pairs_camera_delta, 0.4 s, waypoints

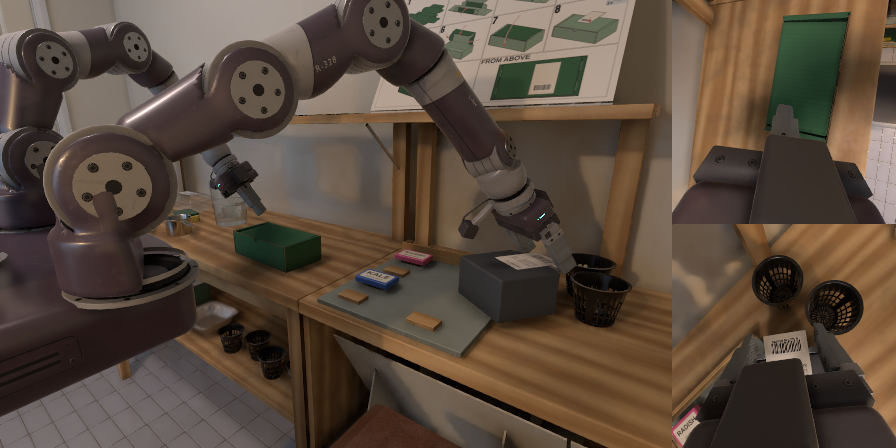R 367 54 671, 59 72 36, 24 27 -93, 81. L -198 -38 990, 60 80 9, -63 54 -56, 0. Base. Camera 1134, -3 -96 -27

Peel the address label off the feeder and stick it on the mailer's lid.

R: position x=-18 y=+8 z=-11 rotation rx=-1.7 ry=+6.8 rz=+4.1 grip=-1 | L: position x=+0 y=+0 z=+0 rotation rx=-0.1 ry=+0.0 rz=-0.1 grip=+1 | base forward=+0 left=+0 turn_left=+0.0
